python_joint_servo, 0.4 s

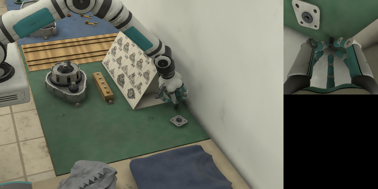R joints 8 55 80 20 26 -94, 772 -68 867, 36 9 -93, 32 92 22, 31, tips 0 -23 147, 26 -8 147, 14 19 146, -14 19 147, -29 -10 149. Torso joints 724. Base. Camera 62 -1268 1859, 34 74 -58, 92 -38 6
arm.servo_j([0.146, 0.963, 1.394, 0.341, 0.446, -1.632])
arm.gripper.move(0.031)
arm.move_thumb(0.000, -0.023, 0.147)
arm.move_index(0.026, -0.008, 0.147)
arm.move_middle(0.014, 0.019, 0.146)
arm.move_ring(-0.014, 0.019, 0.147)
arm.move_little(-0.029, -0.010, 0.149)
torso.move(0.724)
base.move(0.000, 0.000, 0.000)

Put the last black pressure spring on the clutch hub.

arm.servo_j([0.143, 0.977, 1.377, 0.334, 0.448, -1.626])
arm.move_index(0.025, -0.008, 0.147)
arm.move_little(-0.025, -0.008, 0.147)
